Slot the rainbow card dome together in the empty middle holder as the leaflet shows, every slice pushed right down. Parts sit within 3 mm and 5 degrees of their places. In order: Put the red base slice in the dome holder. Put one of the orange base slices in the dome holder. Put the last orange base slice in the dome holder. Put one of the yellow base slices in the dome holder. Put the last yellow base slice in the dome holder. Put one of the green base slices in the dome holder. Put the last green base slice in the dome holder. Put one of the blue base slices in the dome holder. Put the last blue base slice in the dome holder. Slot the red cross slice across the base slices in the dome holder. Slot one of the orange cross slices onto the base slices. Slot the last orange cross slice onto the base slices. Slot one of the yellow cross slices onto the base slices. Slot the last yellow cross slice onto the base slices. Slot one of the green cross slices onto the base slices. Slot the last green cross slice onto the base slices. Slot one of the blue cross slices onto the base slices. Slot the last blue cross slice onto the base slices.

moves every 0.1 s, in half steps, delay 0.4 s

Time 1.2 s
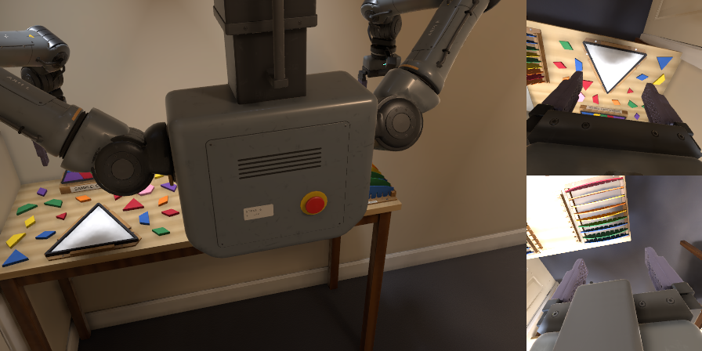C532 R579635560500600500598500522094e605545491 L371639496500600500402500478094e367548424

hold
R500496500 L500496500
R500484500e500484500 L500484500e500484500
R500466500e500466500 L500466500e500466500
R500454502e500456500 L500454502e502456500
R500450500e498456498 L500450500e502456500
R500452500e498456498 L500452500e502458500
R500460500e500460500 L500460500e500460500
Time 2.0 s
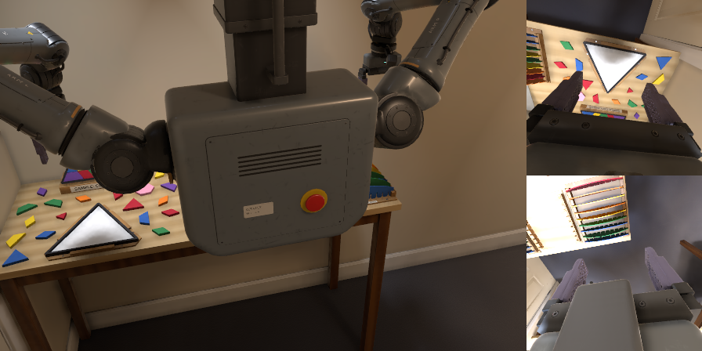C532 R579632560500600500598500522094e605543491 L371637496500600500402500478094e367547424

R500464500e500462502 L500464500e500460500
R500462500e500460500 L500462500e500460500
R500460500e500460500 L500460500e500460500
R500466500e502462502 L500466500e498462500
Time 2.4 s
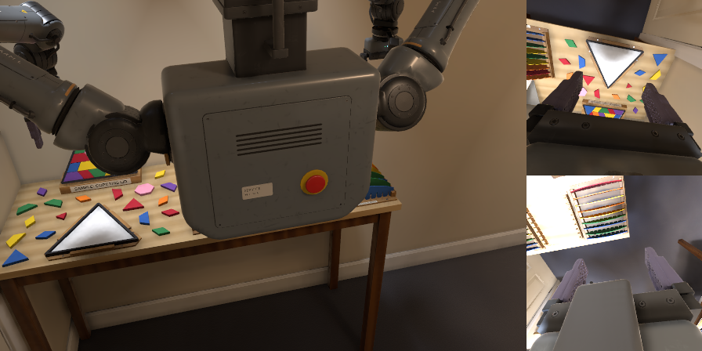C532 R579621560500600500598500522094e604533491 L371626496500600500402500478094e367537424

R500480500e503472504 L500480500e496472503
hold
hold
hold
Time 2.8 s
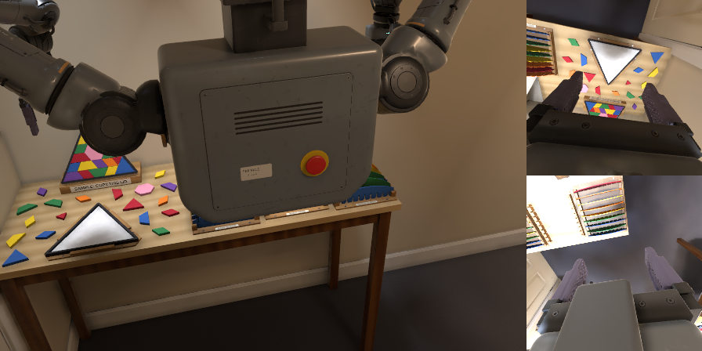C532 R579613560500600500598500522094e604524491 L371617496500600500402500478094e367528424

hold
R500498500 L500498500
B501498500
B502492500
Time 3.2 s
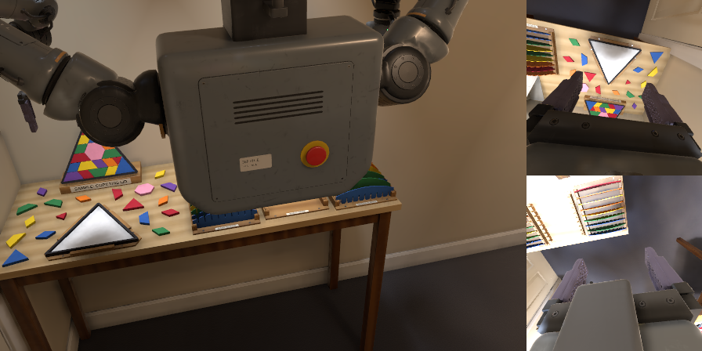C532 R579611560500600500598500522094e605521491 L371616496500600500402500478094e367525424

B505482500
B508472501
B510462501
B512454501
B514448501
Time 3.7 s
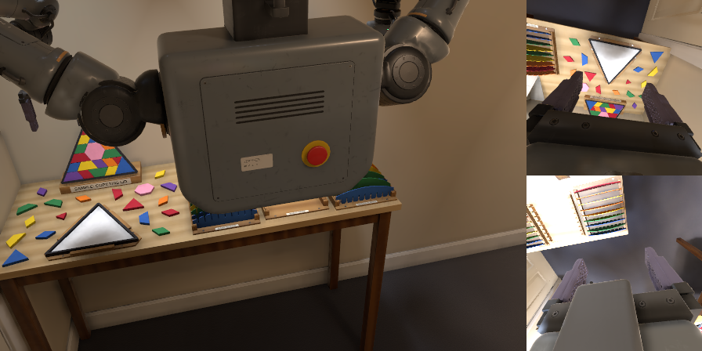C532 R580611561500600500598500522094e606521492 L372616497500600500402500478094e368525425

B516443501
B517439501
B517437501
B517437501
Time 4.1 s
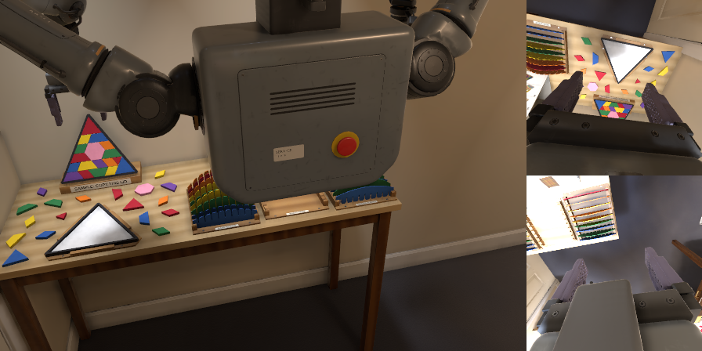C532 R595611568500600500598500522094e620521500 L387616504500600500402500478094e382525432

B517438501
B516441501
B515445501
B513451501
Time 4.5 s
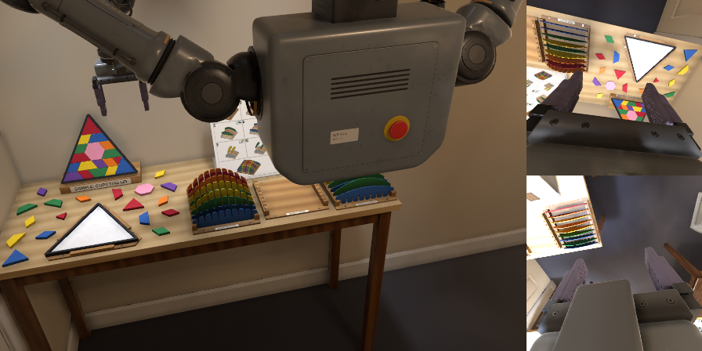C532 R619611582500600500597500522094e644521513 L411616517500600500403500478094e407525445

B511458501
B509466501
B507475501
B504485500
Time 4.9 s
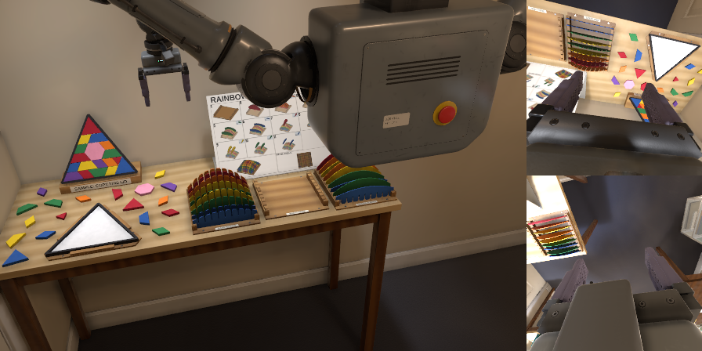C532 R643611595500600500597500523094e668521527 L435616529500600500403500477094e431525457

hold
hold
hold
hold
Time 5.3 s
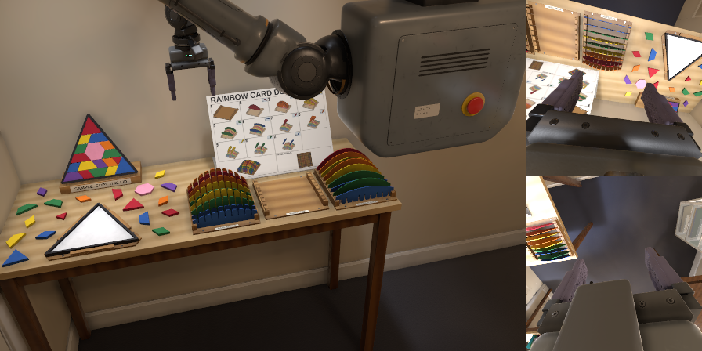C532 R657611603500600500597500523094e683521535 L449616537500600500403500477094e446525465

hold
hold
E503500
E521500
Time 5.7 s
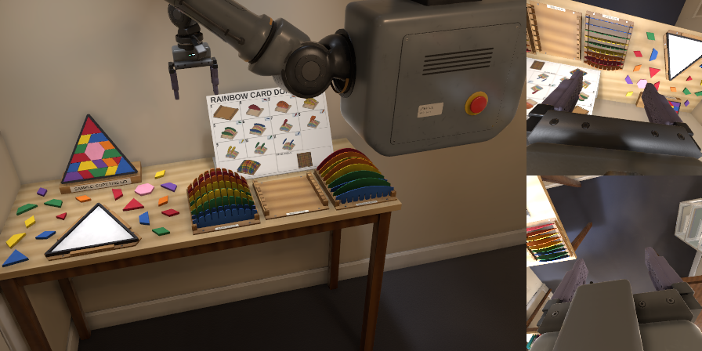C532 R658611604500600500597500523094e684521535 L450616537500600500403500477094e447525465

E551501
E584502
E606502
E611502
E597502
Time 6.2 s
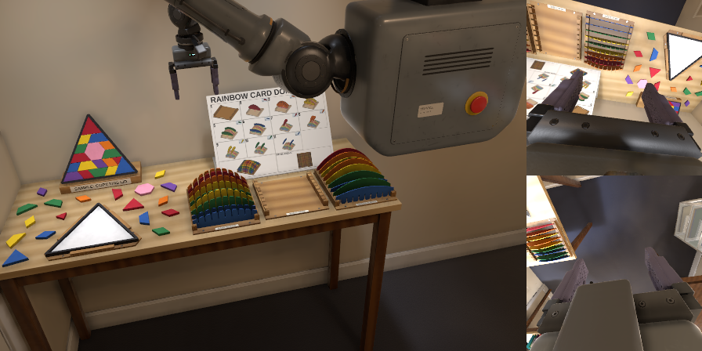C532 R658611604500600500597500523094e684521535 L450616537500600500403500477094e447525465

E566501
hold
hold
hold
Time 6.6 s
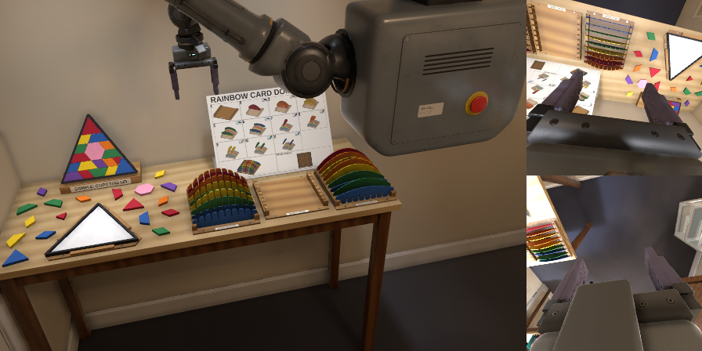C532 R658611604500600500597500523094e684521535 L450616537500600500403500477094e447525465

hold
hold
hold
hold
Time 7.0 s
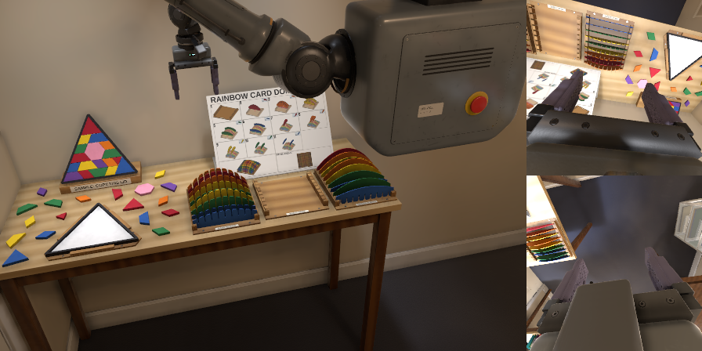C532 R658611604500600500597500523094e684521535 L450616537500600500403500477094e447525465

hold
L496500498
L492502494
L485504490503500499500
L482504486
L480506483503498499500e495508475
L476508481504498497500e493510469
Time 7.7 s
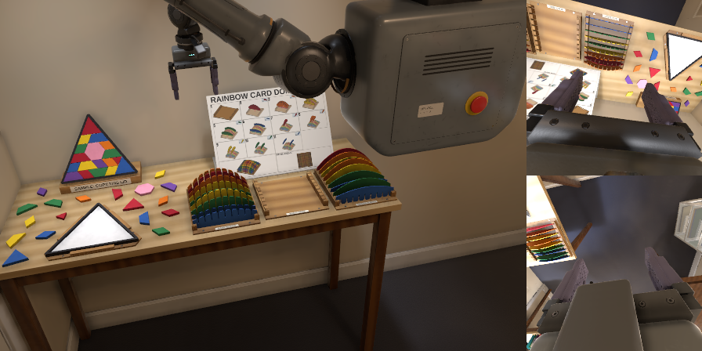C532 R658611604500600500597500523094e684521535 L450616537500600500403500477094e447525465

L473512477504500497500e489518465
L473516475505500498500e488522462
L474520473506500497500
L478526473505502494500
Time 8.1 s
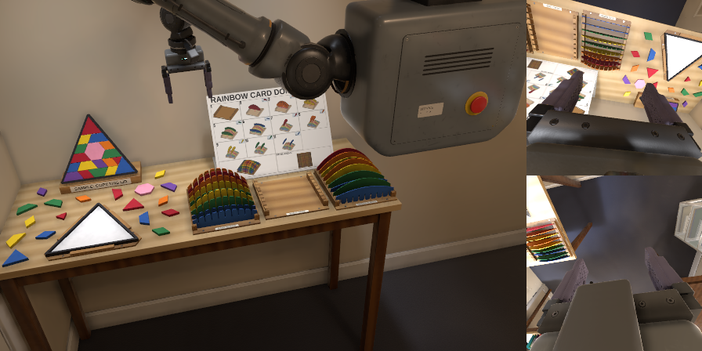C532 R658611604500600500597500523094e684521535 L446617534501600502403501476094e445527461

L481532472505504494500
L487536473505504494500
L492542476505506494500e485546468
L499548479504510493500e483556473
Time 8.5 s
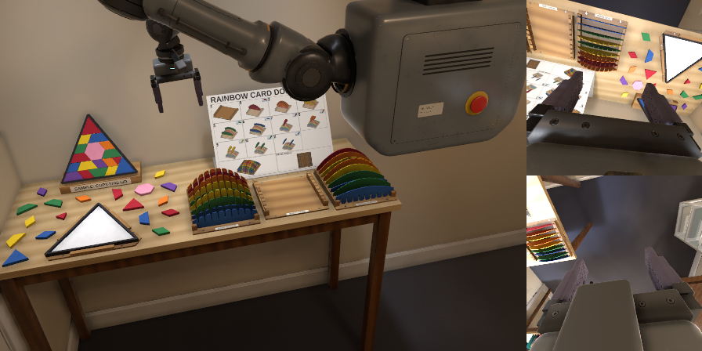C532 R658611604500600500597500523094e684521535 L440621528504600507403505477094e442532452

L508552484505512491500e483558476
L517554489507514490500e486560479
L527556496507518490500e486562484
L537558503506522492500e486564497
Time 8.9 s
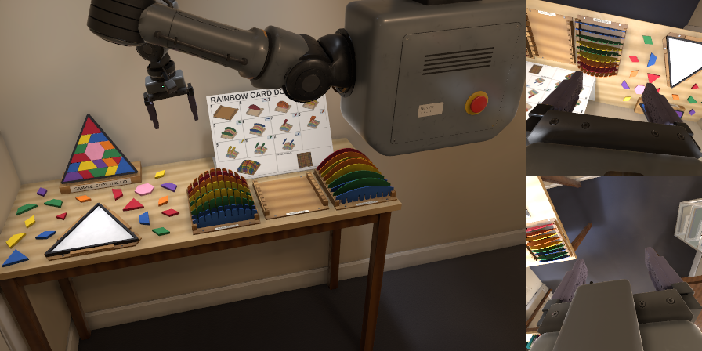C532 R658611604500600500597500523094e684521535 L437630522510599510402512482094e439541444

L542556510506524492500e486562509
L548554516506528492500e486558513
L553552519507530495500e489558521
L556548522507532495500e489556530
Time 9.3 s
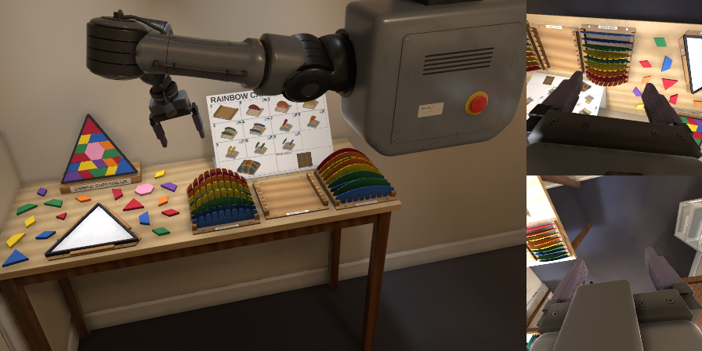C532 R658611604500600500597500523094e684521535 L441640520518598513402519493094e436554440

L559542526506536497500e491548538
L560538529507538499500e493540544
L559534526506538501500e494536546
L554528526507540504500e494530551
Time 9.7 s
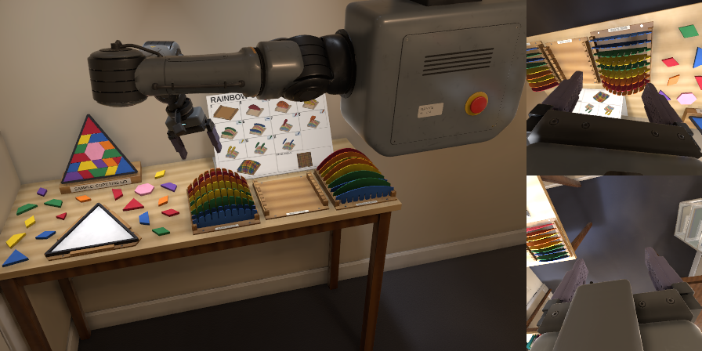C532 R658611604500600500597500523094e684521535 L453654524527595513405524518094e433568443

L550524526506540505500e497516555
L544518523505540507500e497506557
L536514521506538510500e499500554
L529512517506538510500e501494550
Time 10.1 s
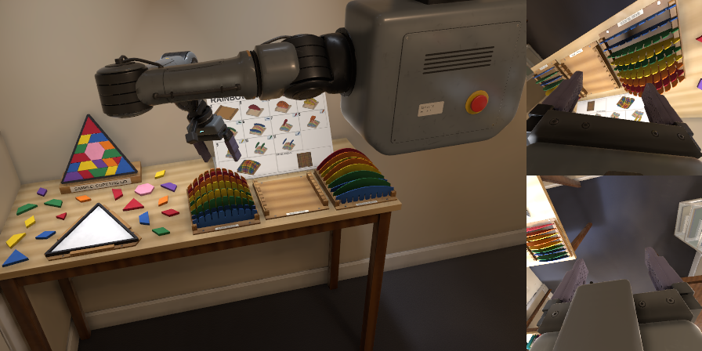C532 R658611604500600500597500523094e684521535 L465661529531595510413524542094e431578452

L521510516503536511500e503488551
L513506514503534513500e505488547
L505504512503532515500e505484543
L501502512503530515500e506478541
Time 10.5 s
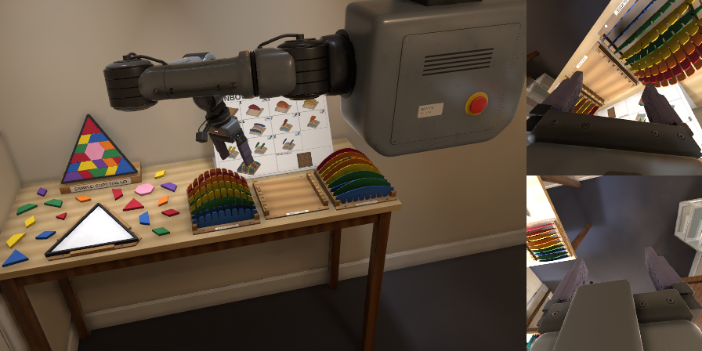C532 R658611604500600500597500523094e684521535 L475666535527596505431515571094e431580465

L497500510502528514500e506478537
L494498508502526514500e508478531
L490498506502522514500e505476525
L488496505501518512500e505476521
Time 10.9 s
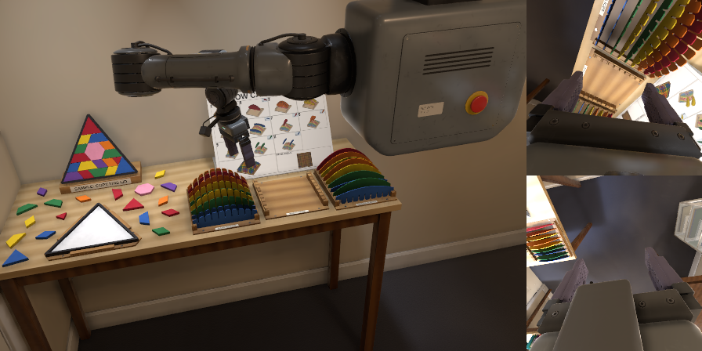C532 R658611604500600500597500523094e684521535 L478668538519598502449508585094e432577475

L488496505500516509500e508482520
L490496506500512509500e505484516
L491498504500510509500e503484513
L493498501499508506500
